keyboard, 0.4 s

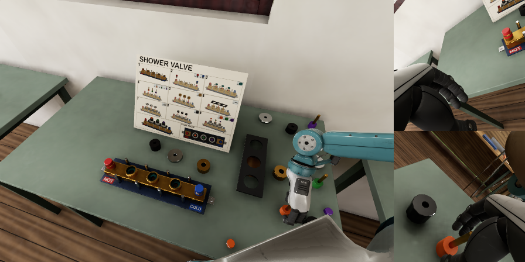R 277 584 185, 0 100 -1, -28 -1 -96, 41, tips 15 19 124, 24 75 125, 6 75 125. L -471 442 90, 0 100 0, 18 0 -98, 29, tips 15 -25 124, 24 -69 125, 7 -69 126. Base. Head -19 50. Camera 621, 0 77 64, 100 0 0

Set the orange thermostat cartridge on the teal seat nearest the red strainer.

R> f7 x1 index 0 -1 0 middle 0 -1 1
